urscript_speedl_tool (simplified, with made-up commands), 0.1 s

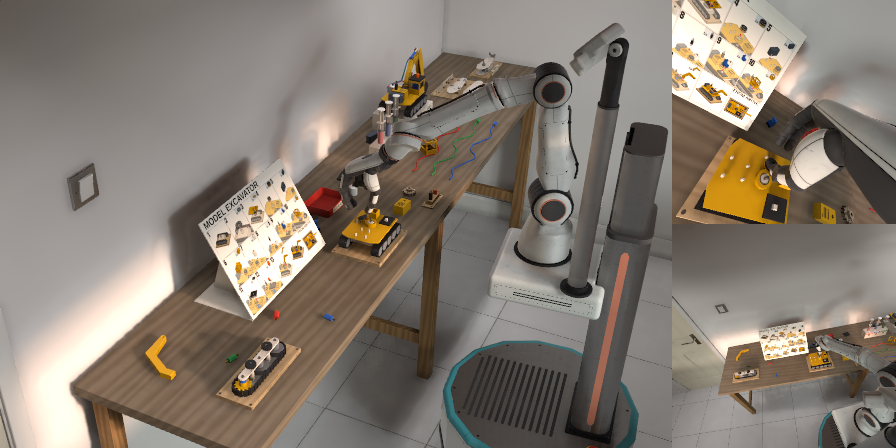R 70 1323 2241, -1 100 0, -84 -1 55, 37, tips 21 37 177, 33 96 178, 9 96 178, -14 57 94, -31 55 85. Base. Camera 1447, 0 53 85, 100 0 0

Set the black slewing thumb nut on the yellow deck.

speedl(in_tool([-0.004, 0.007, 0.006, 0.00, 0.02, 0.71]), a=5)
rq_move(186)
set_thumb([0.000, 0.000, 0.000])
set_index([0.000, 0.000, 0.000])
set_middle([0.000, 0.000, 0.000])
set_ring([0.000, 0.000, 0.000])
set_little([0.000, 0.000, 0.000])
set_base([0.000, 0.000, 0.00])
